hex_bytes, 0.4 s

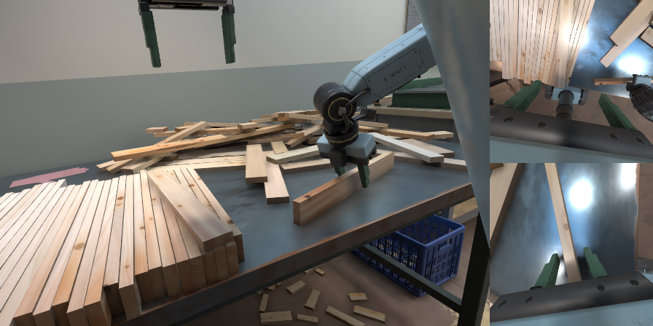R 241 241 594, 32 91 27, 65 -1 -76, 47. L -76 -47 452, 0 100 0, 90 0 43, 110. Camera 271, -2 29 96, 100 9 0

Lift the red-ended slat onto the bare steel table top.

81D7FB76480080080093B800800800800800800000
